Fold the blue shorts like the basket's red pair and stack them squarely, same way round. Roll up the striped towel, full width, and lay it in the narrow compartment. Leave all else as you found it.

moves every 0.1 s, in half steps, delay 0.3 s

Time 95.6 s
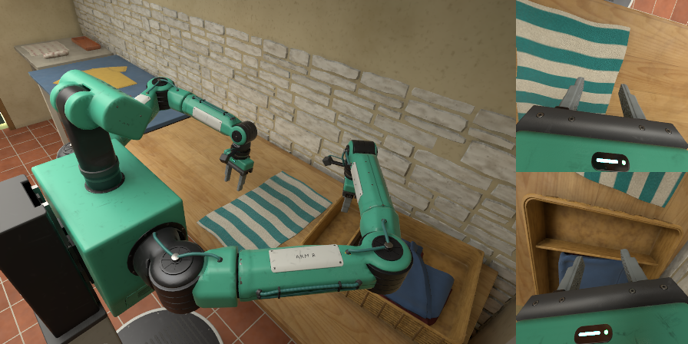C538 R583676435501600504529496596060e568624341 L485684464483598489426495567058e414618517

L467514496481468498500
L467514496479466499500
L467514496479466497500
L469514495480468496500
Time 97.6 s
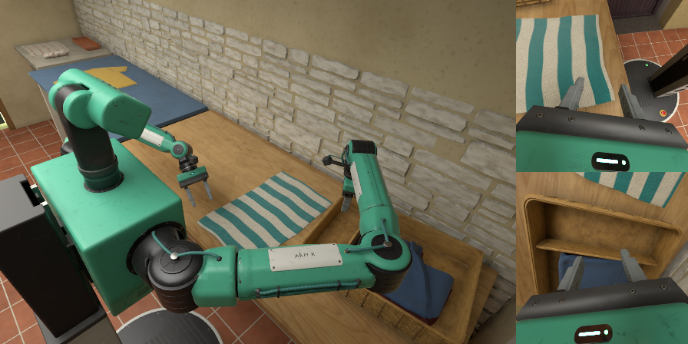C538 R583676435501600503529496596060e568624341 L457703458544565438414509450058e347641517

L495510494493484499500
L497506495496492500500
hold
hold
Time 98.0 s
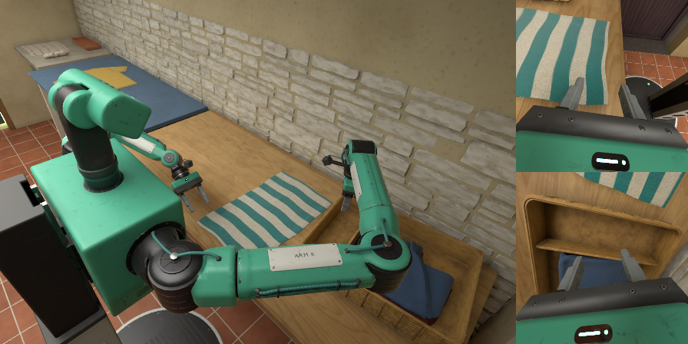C538 R583676435501600503529496596060e568624341 L455706457556558440425504433058e340643514

hold
hold
hold
L501500497
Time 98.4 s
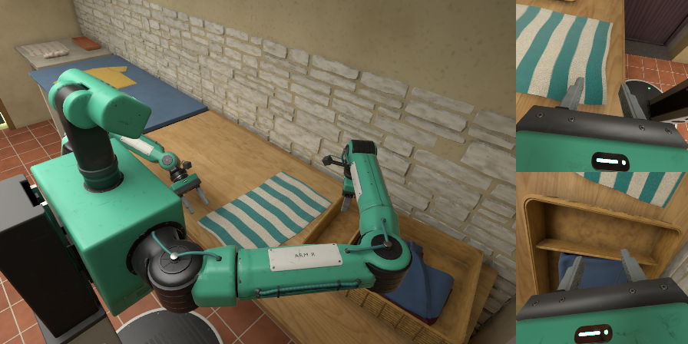C538 R583676435501600503529496596060e568624341 L455707456558556441428502431058e339644514

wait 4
R493500499501502502500
R486502502505506506500
R477504507508510512500
R468506508508512516500e500508496
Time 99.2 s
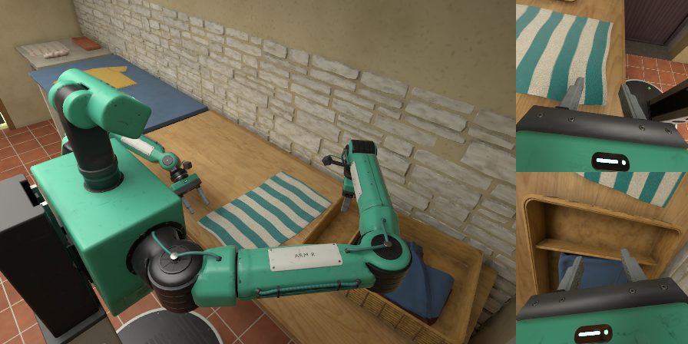C538 R583676435501600503529496596060e568624341 L455708456558556441428502431058e339644514

R457508511510516522500e500502496
R449506513512522525500e500504491
R438502513513526532500e501514488
R431498517513530538500e502514486 Le505498502
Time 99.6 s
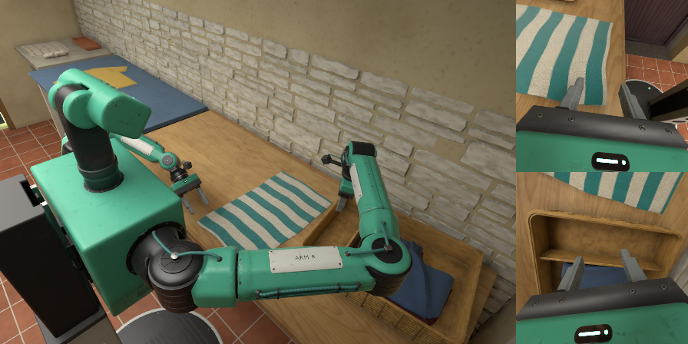C538 R578677437494600508535495593060e568626340 L455708456558556441428502431058e339644514

R424494518512536545500e500516482
R418488518508540551500e500518480
R414478518507544558500e501518479
R414468520504548565500e501516478
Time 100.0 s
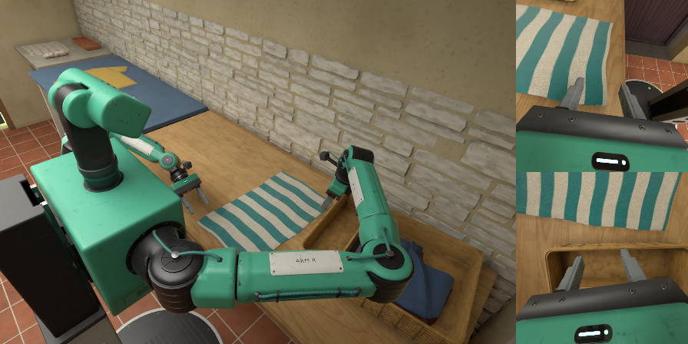C538 R566678440475595519553497585060e568627337 L455708456558556441428502431058e340643514

R418458518497550570500e500514476
R424448516492552577500e499518474
R431438517485554586500e498522472
R442432514479554592500e497522470
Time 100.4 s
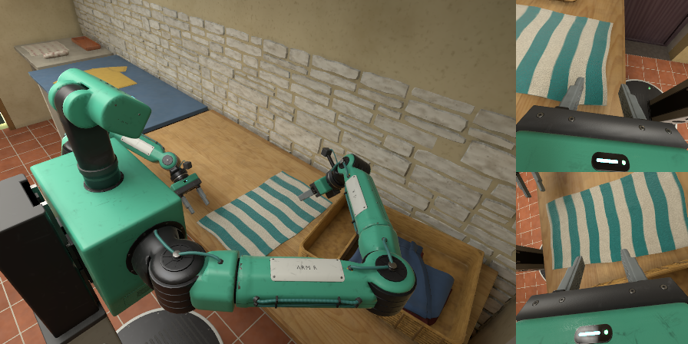C538 R549674445448578536574520564060e568630332 L455708456558556441428502431058e340643514

R455430512472554597500e496520469
R470428512466552602500e496518467
R485432511460550609500e495518465
R502438508456546613500 L499498498
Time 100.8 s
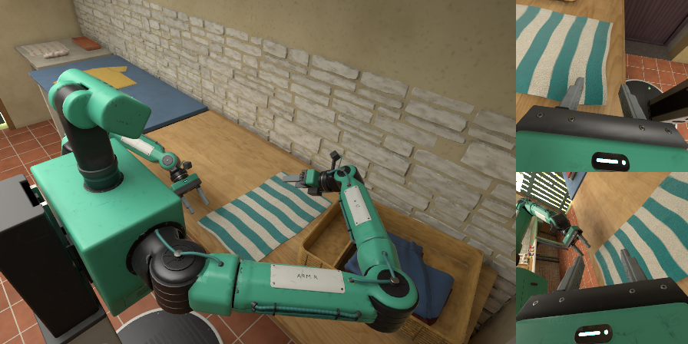C538 R534662448429545554566569529060e568634325 L455708456558556441428502431058e340643514

R516452506451542618500
R526464503448538621500
R535484499445534623500
R538502496444530626500
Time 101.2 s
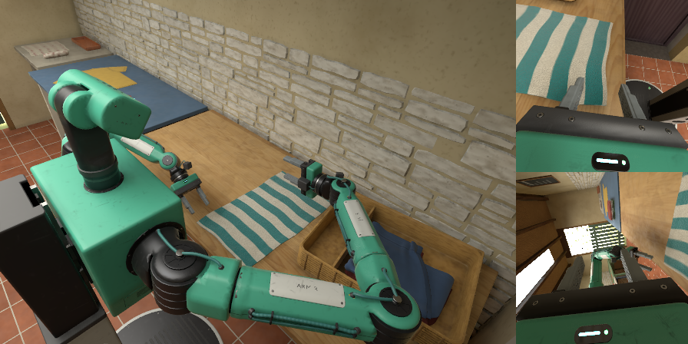C538 R531649451433508574500599489060e567637317 L455708456558556441428502431058e340644514

R538520491444528626500
R533538485442528626500
R523554478444526626500
R513568472444524626500
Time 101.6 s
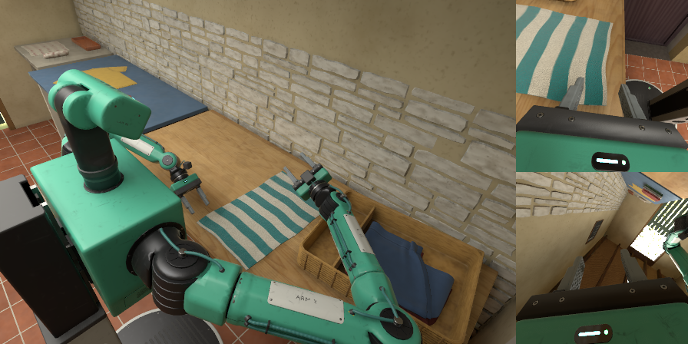C538 R538645452457491590420551467060e565640309 L455708456558556441428502431058e340644514

R499574465444522621500
R485578458444522617500 L499498498
R471580452444522612500
R458578447445522605500
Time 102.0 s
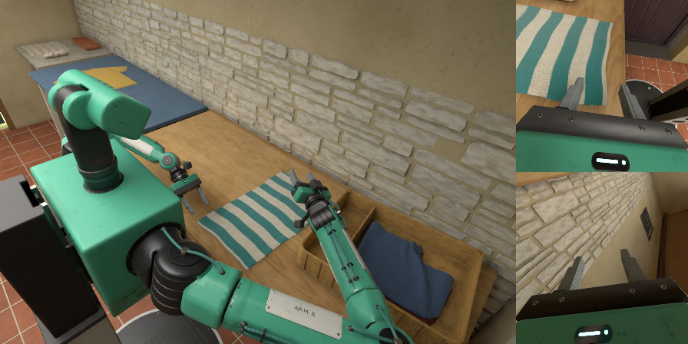C538 R543656447480503598412455483060e562643301 L455708456558556441428502431058e340644514

R444572442445520600500
R436564439446518593500
R432554439449518585500
R430544440450516578500
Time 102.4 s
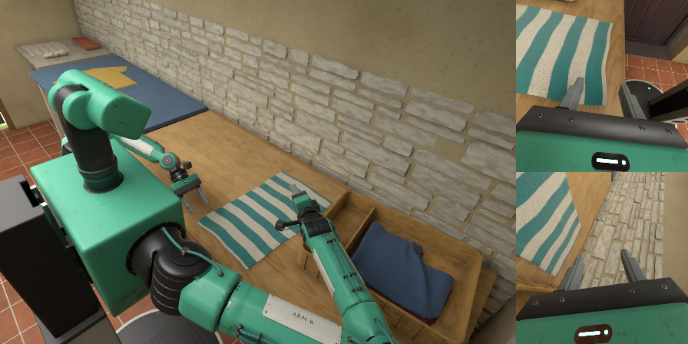C538 R538673438484529594475406524060e560642295 L455708456558556441428502431058e340644514

R430534440453514570500
R434524443457512564500
R435518446460510556500
R441512450463508548500
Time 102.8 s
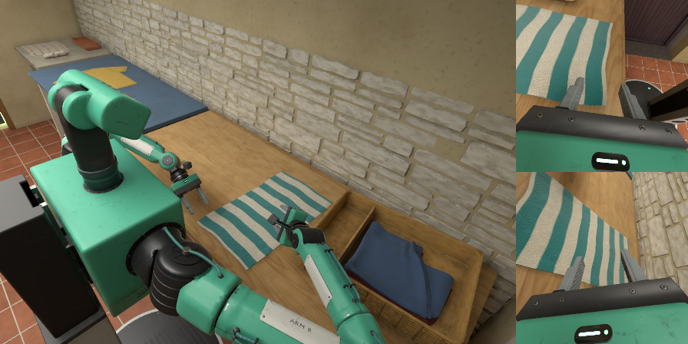C538 R525685425470549582538427557060e557642289 L455708456558556441428502431058e340644514

R448506456467506542500
R456502463472504535500
R464498470479502525500
R475498479484502518500
